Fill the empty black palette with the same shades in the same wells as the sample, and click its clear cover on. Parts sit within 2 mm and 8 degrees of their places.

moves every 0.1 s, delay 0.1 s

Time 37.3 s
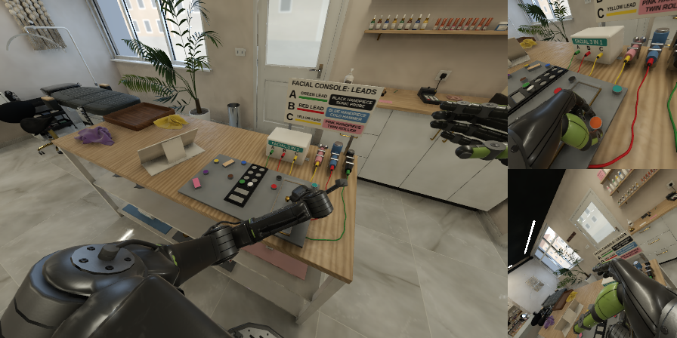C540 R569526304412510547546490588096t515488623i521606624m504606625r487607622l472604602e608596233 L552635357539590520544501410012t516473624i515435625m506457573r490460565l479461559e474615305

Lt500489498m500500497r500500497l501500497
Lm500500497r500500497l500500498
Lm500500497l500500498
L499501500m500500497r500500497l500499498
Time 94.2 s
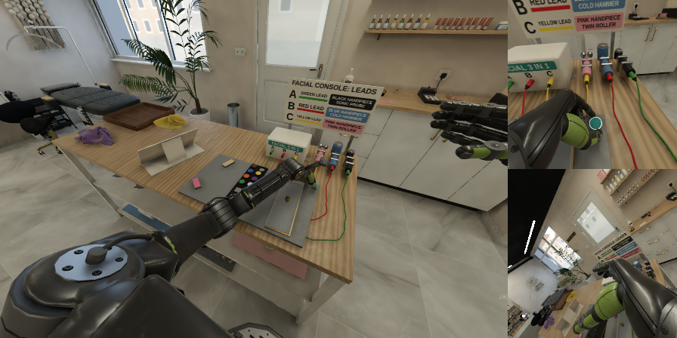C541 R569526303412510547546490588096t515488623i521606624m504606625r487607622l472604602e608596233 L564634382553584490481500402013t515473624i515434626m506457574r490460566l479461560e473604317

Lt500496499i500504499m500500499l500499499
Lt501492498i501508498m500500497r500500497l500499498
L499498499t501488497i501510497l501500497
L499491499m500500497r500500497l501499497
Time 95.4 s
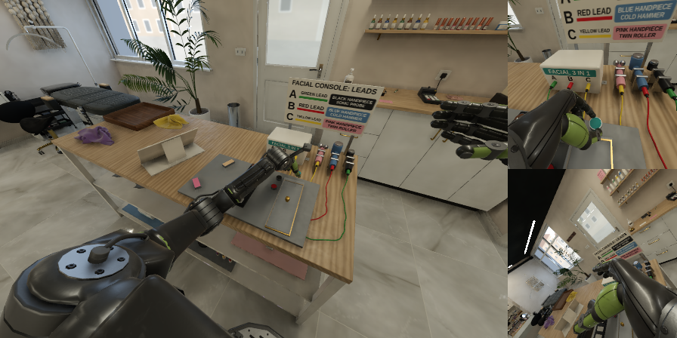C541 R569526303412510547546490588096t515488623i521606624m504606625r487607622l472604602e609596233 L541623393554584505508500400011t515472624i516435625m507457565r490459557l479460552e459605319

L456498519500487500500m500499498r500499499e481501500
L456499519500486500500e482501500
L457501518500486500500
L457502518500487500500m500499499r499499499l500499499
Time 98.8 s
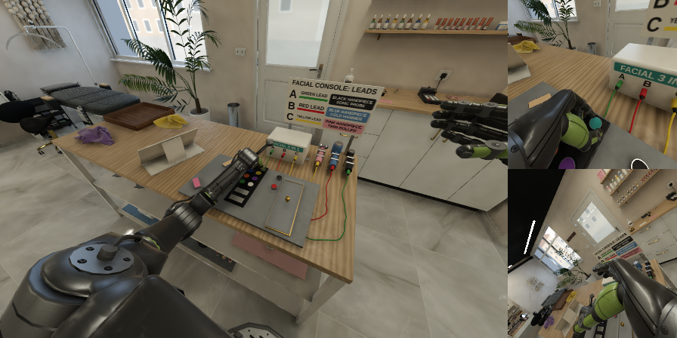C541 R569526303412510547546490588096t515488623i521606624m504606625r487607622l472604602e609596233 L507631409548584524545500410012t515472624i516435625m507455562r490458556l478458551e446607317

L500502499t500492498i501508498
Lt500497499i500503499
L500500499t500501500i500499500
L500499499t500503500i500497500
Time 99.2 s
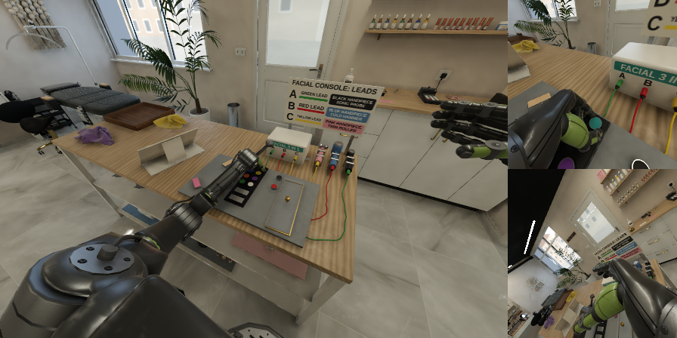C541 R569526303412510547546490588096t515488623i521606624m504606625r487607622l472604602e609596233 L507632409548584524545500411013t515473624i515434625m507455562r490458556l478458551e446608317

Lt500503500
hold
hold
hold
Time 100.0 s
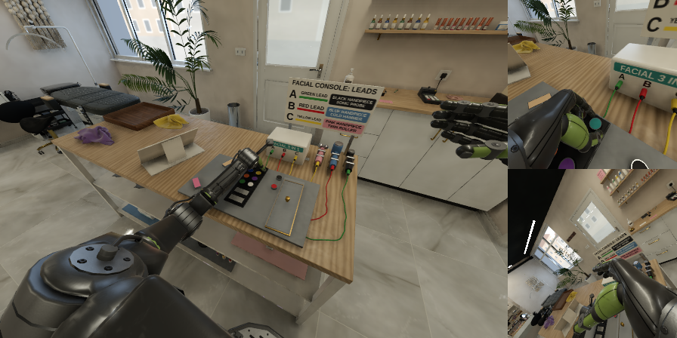C541 R569526303412510547546490588096t515488623i521606624m504606625r487607622l472604602e609596233 L506629409548584524545500411019t515477624i515430625m507455563r490458556l478458551e446607317

L476485505500495501500t500505500i500495500r500502506l501502505
L463488508499493501500i500498500m500500506l501501503
L454492510499491501500m500500506r500500503l501501506
L452496511499491501500r500500502
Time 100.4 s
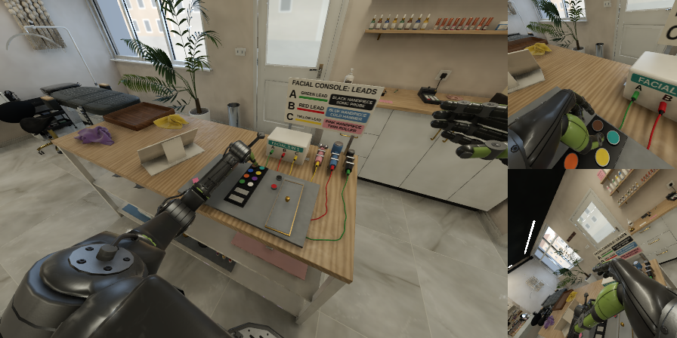C541 R569526303412510547546490588096t515488623i521606624m504606625r487607622l472604602e609596233 L491624413544585528554500416025t515481624i515425625m507456571r490460562l478460555e439604318

L452498511499491501500m500500503r500500502l500501504
L451500511499490502500r500500502l500500502
L453502510499491502500r500500502e484493500
L464505507499493501500r500500502e487494500
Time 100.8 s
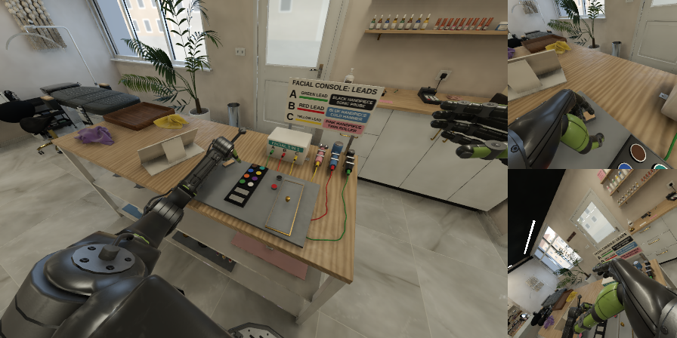C541 R569526303412510547546490588096t515488623i521606624m504606625r487607622l472604602e609596233 L472624417539586532564500423025t515481624i515425625m507456574r490460564l478461559e433603318

L477505505500495501500m500500501
L489506502500497501500
L496505500
L500503498
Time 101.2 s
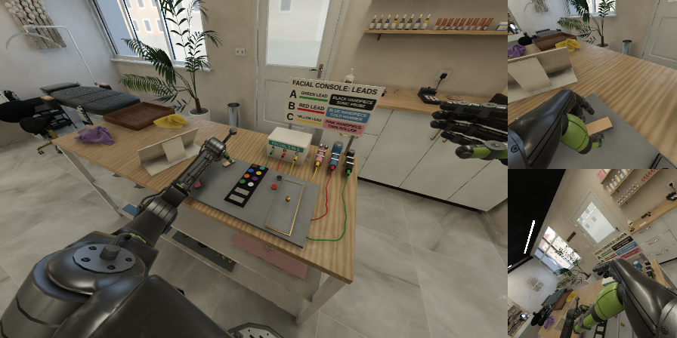C541 R569526304412510547546490588096t515488623i521606624m504606625r487607622l472604602e609596233 L463627420536587534569500427025t515481624i515425625m507456574r490460566l478461560e429601317

L501500498
hold
hold
L501503501500499500500
L502508503
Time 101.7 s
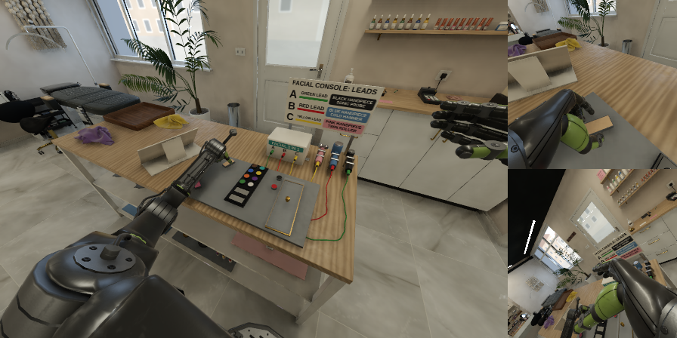C541 R569526304412510547546490588096t515488623i521606624m504606625r487607622l472604602e609596233 L463628420536587534569500427025t515481624i515425625m507456574r490460566l478461560e429602317

L503510503500499500500t500496500i500505499m500500499r500500499
L501509501i500504500m499500500r500499500
L500506499t500489500i500511500
L500503499t500498500i500502500r500500501
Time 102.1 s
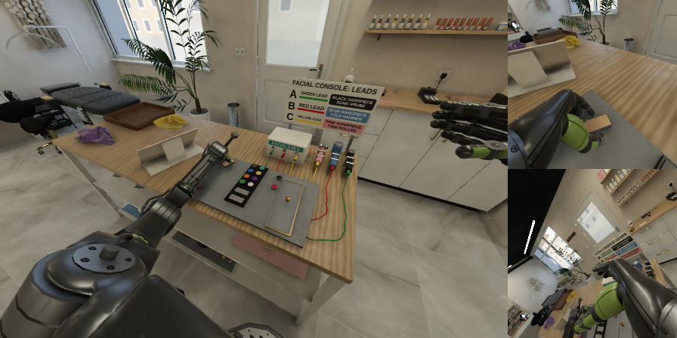C541 R569526304412510547546490588096t515488623i521606624m504606625r487607622l472604602e609596233 L464633421535587534570500429021t515479624i515429625m506456574r490460565l478461560e432603317

Lt500496499i500504499m500500499r500500499l501500499
Lt501493498i501507498m501500497r500500497l501500497
Lt501489498i501510498
Lm500500497r500500497l501500497
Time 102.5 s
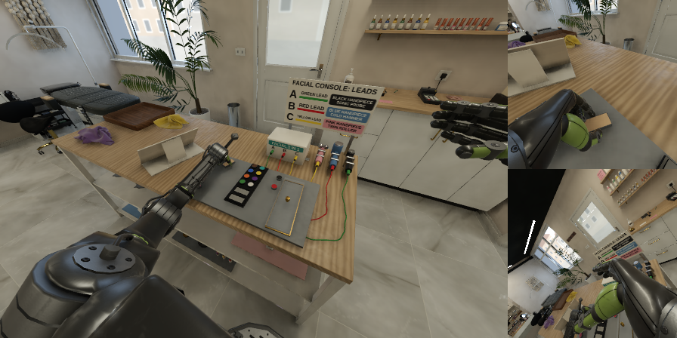C541 R569526303412510547546490588096t515488623i521606624m504606625r487607622l472604602e609596233 L464634421535587534570500429013t515473623i516434625m506456572r490460564l479461558e432603317

Lm500500497r500500497l500500498
Lt500490498i501510498m500500497l500500498
L500498499m500500497r500500497l500500498
L500491499m500500497l500499498
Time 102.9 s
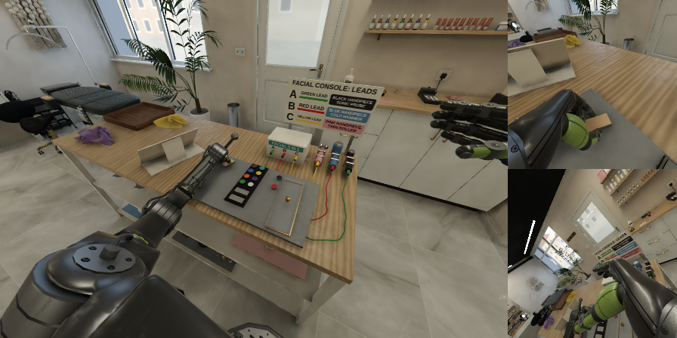C541 R569526304412510547546490588096t515488623i521606624m504606625r487607622l472604602e609596233 L464634421535587534570500429012t515472624i516434625m507456569r490460561l479460555e432603317

L500484498m500500497r500499497l500499498
L501482493501505500500
L503484486501510500500m500500497r500499498l500499498
L504488479500514500500
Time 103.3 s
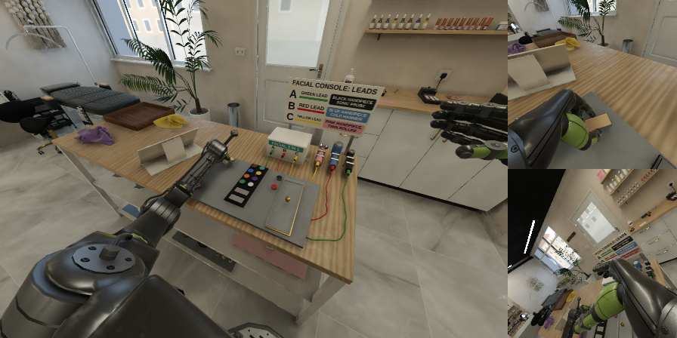C541 R569526303412510547546490588096t515488623i521606624m504606625r487607622l472604602e609596233 L464628419537587533566500425012t515472624i515434625m507456565r490459558l479459553e428602316

L505491474500516500500
L506493472500517500500m500499499r499499499
L506494471500518500500
L506495472500518499500e473493488
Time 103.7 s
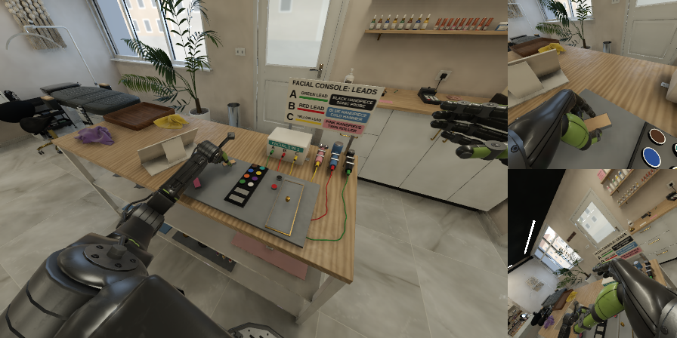C541 R569526303412510547546490588096t515488623i521606624m504606625r487607622l472604602e609596233 L467625409542587525549501413012t515472624i515434625m507456563r490459557l478459551e420602312

L507496472500517499500e475491489
L507497471500517500500
L507497471500517500500
L507498471500518500500
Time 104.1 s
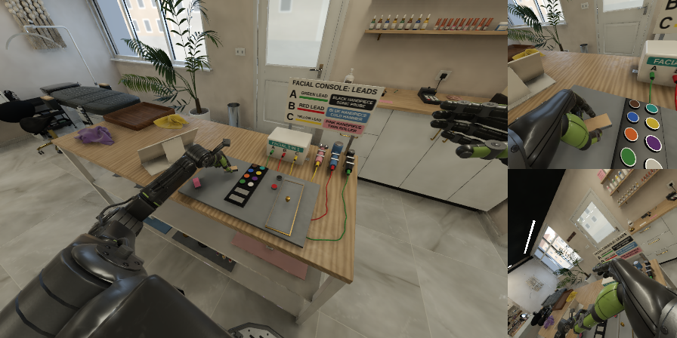C541 R569526304412510547546490588096t515488623i521606624m504606625r487607622l472604602e609596233 L470624397547587513525501403012t515472624i515434625m507455563r490458556l478459551e408599306

L507498471500518500500
L508499471499517500500
L508500472499517500500
L508500472500517500500
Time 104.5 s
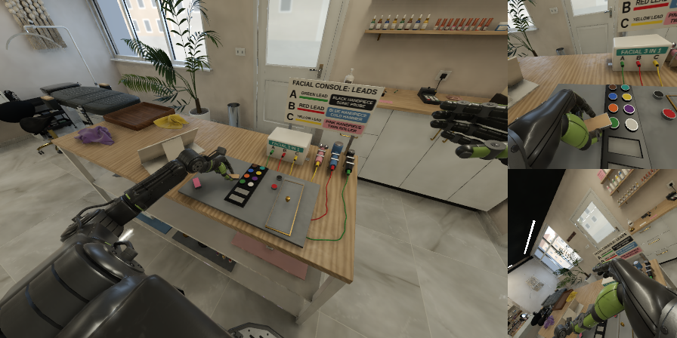C541 R569526304412510547546490588096t515488623i521606624m504606625r487607622l472604602e609596233 L474624384549587499498500400012t515472624i515434625m507455563r490458556l478459551e400595302

L508501471500517499500
L507502471500517500500
L507503473500517500500
L506504479500514500500
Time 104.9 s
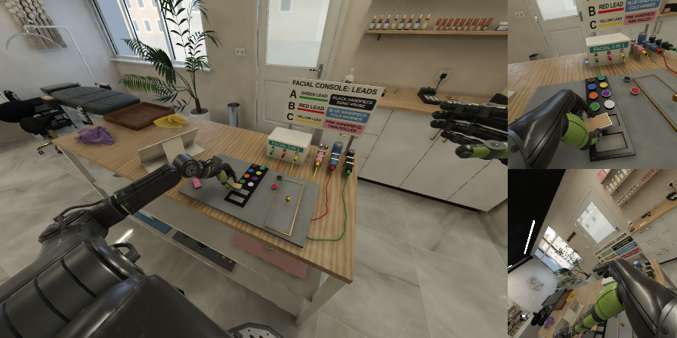C541 R569526304412510547546490588096t515488623i521606624m504606625r487607622l472604602e609596233 L477625371547587487472500404012t515472624i515434625m507455563r490458556l478459551e395590298

L505505485500509500500
L503506491500505500500
L501506496
hold
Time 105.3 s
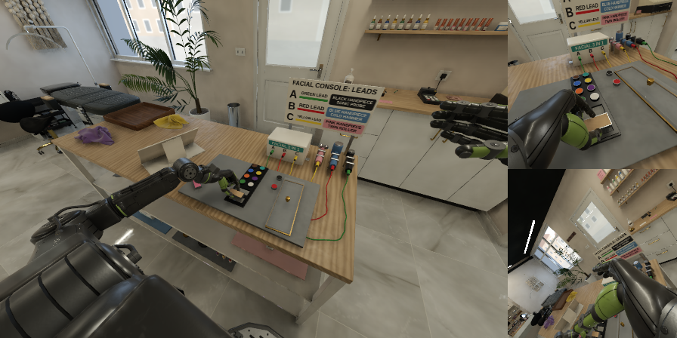C541 R569526304412510547546490588096t515488623i521606624m504606625r487607622l472604602e609596233 L479628364544587480457500410012t515472624i515434625m507455563r490458556l478459551e394590297

L500500499
hold
hold
hold
L501500498500498500500t502491498r500499499
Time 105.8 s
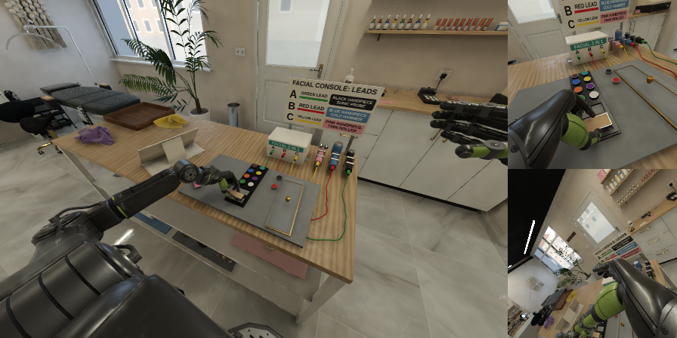C541 R569526304412510547546490588096t515488623i521606624m504606625r487607622l472604602e609596233 L479629364544587480457500409012t515472624i515434625m507455563r490458556l478459551e394590297

L502501497500497500500
hold
L500500498
L500501499
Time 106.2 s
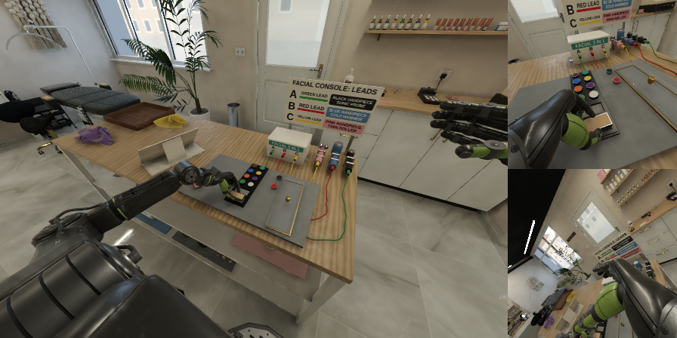C540 R569526304412510547546490588096t515488623i521606624m504606625r487607622l472604602e609596233 L480630363545587481460500408013t516473624i515434625m507455563r490457556l478459551e394591296

hold
L500500499
hold
hold
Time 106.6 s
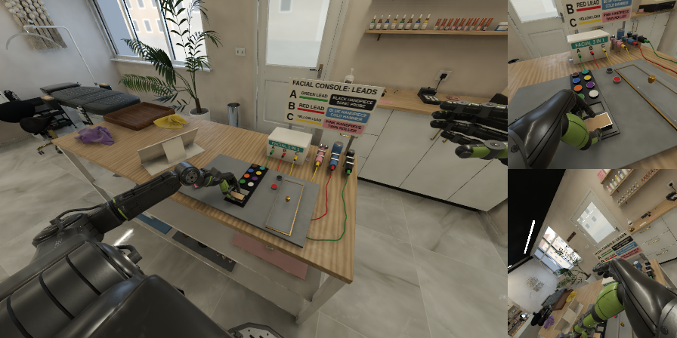C541 R569526304412510547546490588096t515488623i521606624m504606625r487607622l472604602e609596233 L480630363545587481460500408013t516473624i515434625m507455563r490457556l478459551e394591296

hold
L500499499500502500500
L500499499500503500500
L500499499
L500500499
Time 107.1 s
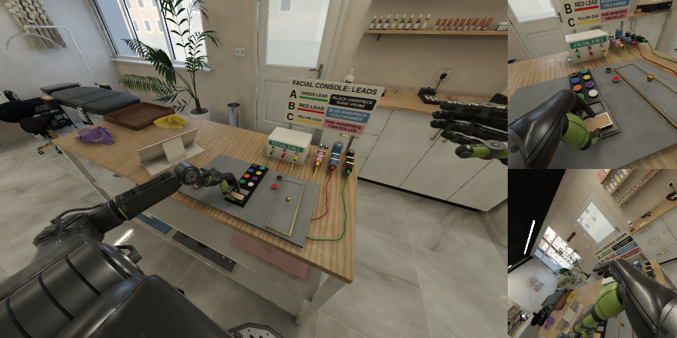C541 R569526304412510547546490588096t515488623i521606624m504606625r487607622l472604602e609596233 L479631363544587479458500409013t516473624i515434625m507455563r490457556l478459551e394591297

L500501499
Lt500493499i501507498
L501500499t500498499i500503499
L501500499t500501500i500499500
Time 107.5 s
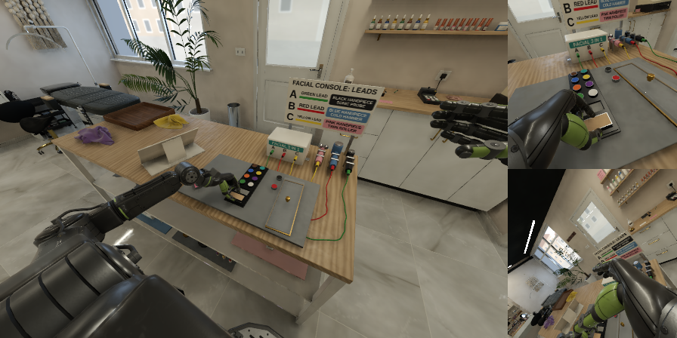C541 R569526304412510547546490588096t515488623i521606624m504606625r487607622l472604602e609596233 L479631364544587479457500409013t515473624i515434625m507455563r490457556l478459551e395592297

Lt500503500i500497500
L500499498i500497500
hold
L500498499i500498500m500501502r500501501l500501501
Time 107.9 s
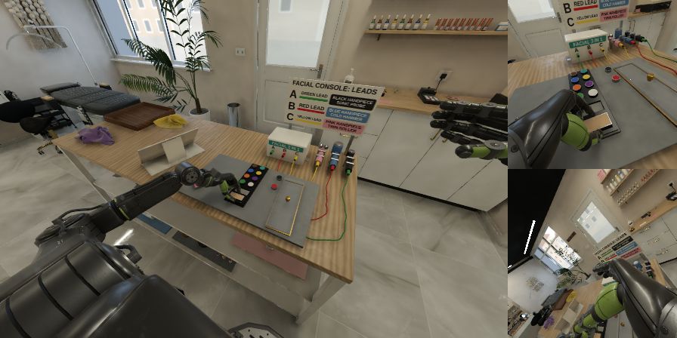C540 R569526304412510547546490588096t515488623i521606624m504606625r487607622l472604602e609596233 L480632364544587479457500409017t515475624i515432625m507455563r490457556l478459551e395592297

Lr500501502
Lm500501505r500500503l500500502
L500497499m500500506r500501503l501501505
L500492499t500501500m500500506r500501506
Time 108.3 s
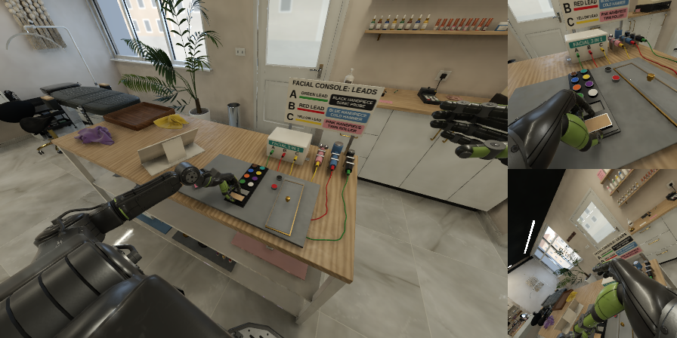C541 R569526304412510547546490588096t515488623i521606624m504606625r487607622l472604602e609596233 L479631364544587479458500409018t515476624i515430625m507456568r490458559l478460554e395591297

L499487499t500507500i500494500m500500505l500500503
L493485501500495500500t500519500i500482500m500501503r500501504l500500502
L485486504500490500500t500522500i500479500m500500503r500500502l500500502
L476489507500487500500r500500502
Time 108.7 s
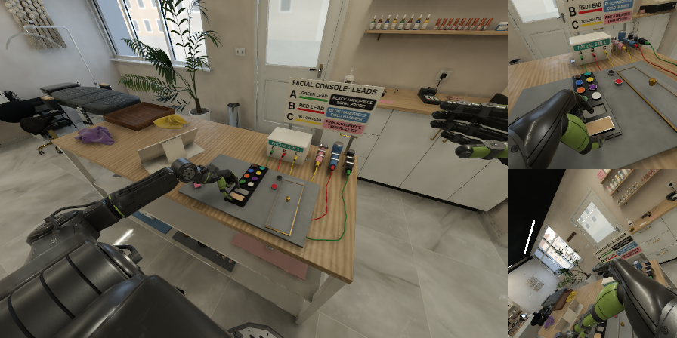C541 R569526304412510547546490588096t515488623i521606624m504606625r487607622l472604602e609596233 L477627364545587482462500407036t515488624i515418626m507457573r490460564l478460557e393589297

L471492509500485500500i500493500r500500502
L469494510500483501500l501500501
L469495511500483501500
L470497511500484501500l501501501
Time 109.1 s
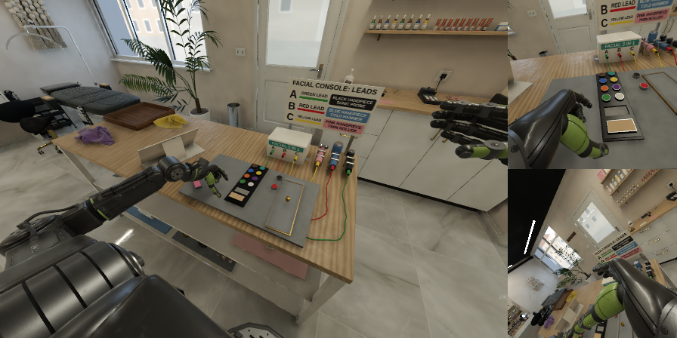C540 R569526304412510547546490588096t515488623i521606624m504606625r487607622l472604602e609596233 L463623370548587494488500401053t515500624i515406625m507456574r490460566l479460559e388586290

L470498510500484501500
L470498510500484501500
L470499510500483500500
L470500510500483501500
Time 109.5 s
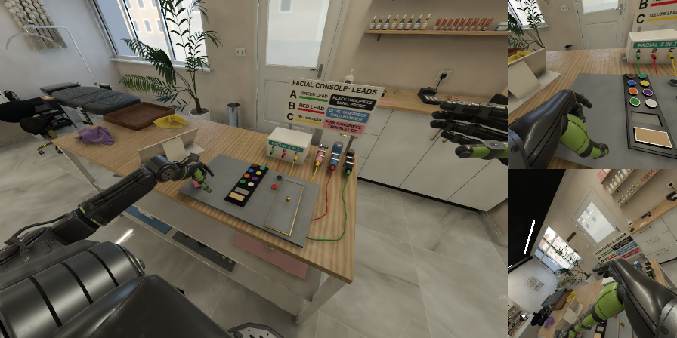C540 R569526304412510547546490588096t515488623i521606624m504606625r487607622l472604602e609596233 L450623376548588506513500401053t515500624i515406625m507456574r490460566l479461560e387590285

L470501510500484501500
L470502511500484501500
L472504510500484501500
L479504507500487500500
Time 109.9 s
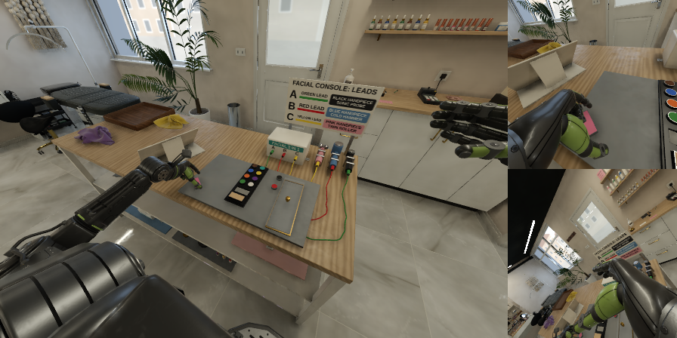C540 R569526304412510547546490588096t515488623i521606624m504606625r487607622l472604602e609596233 L436624382544588518537500407053t515500624i515407625m507456574r490460566l479461560e389593282

L486505504500491500500
L493505502
L498505500
L500502499
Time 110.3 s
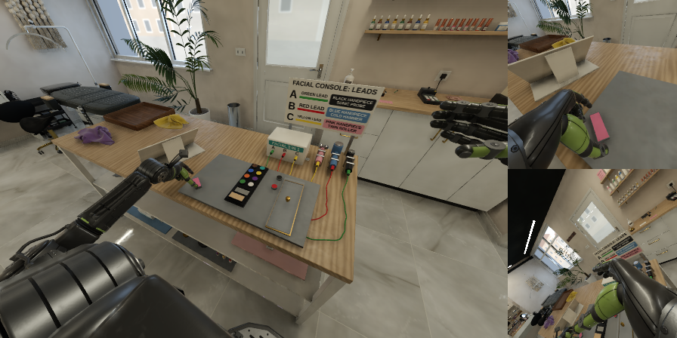C540 R569526304412510547546490588096t515488623i521606624m504606625r487607622l472604602e609596233 L432627384543588521545500411053t515500624i515407625m507456574r490460566l479461560e390595282

hold
L500499498
hold
hold
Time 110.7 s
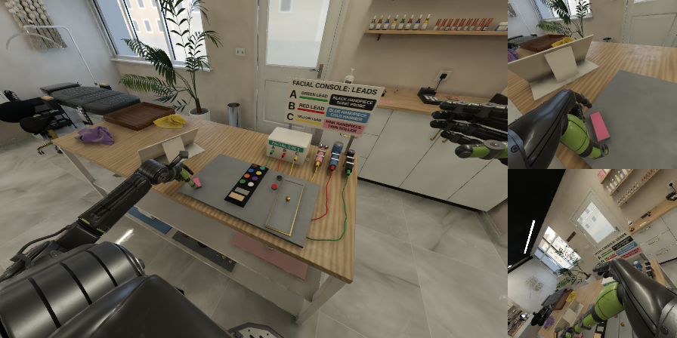C540 R569526304412510547546490588096t515488623i521606624m504606625r487607622l472604602e609596233 L432628384543588521545500411053t515500624i515407625m507456574r490460566l479461560e390595282

L501498499
L501499499
L503503501500499501500
L505507503500498501500t500498500e502501505
L504509502500498500500t500494501i500505501m500500499r500500499l500500499e502502503
L501509501t500494500i500504500m499500500r500500499l500499500
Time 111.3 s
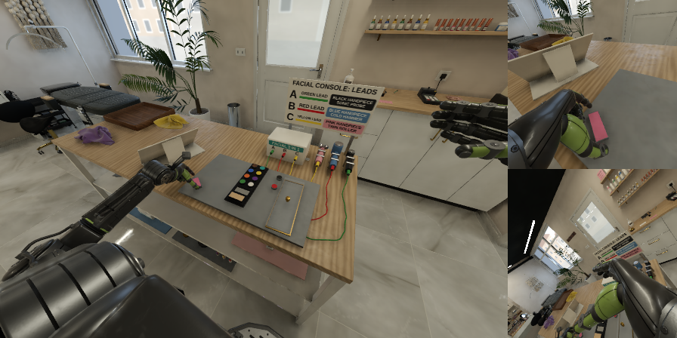C540 R569526304412510547546490588096t515488623i521606624m504606625r487607622l472604602e609596233 L433630385541588521546500411053t515500624i515407625m507456574r490460566l479461560e390596283

L501507499t500489500i500510500r500499500l500499500
L501503498i500509500m500500501r500500501l500500501
L500500499t500496500i500503500
Lt500499500
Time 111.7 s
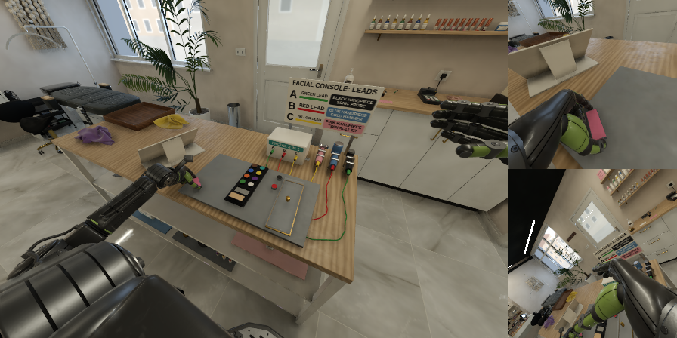C540 R569526304412510547546490588096t515488623i521606624m504606625r487607622l472604602e609596233 L433633385542588522547500412040t515491624i515415626m506456574r490460567l479461560e391597283

L500499499t500494500i501505500m500500498r500500498l500500498
Lt500489500i501510500m500500497r500500497l501500497
Lt500488499i501510499m500500497r500500497
Lt500488499i500511499m500500497r500500497l501499497
L500498499m500500497r500500497
L500491499m500500497r500500497l500500498
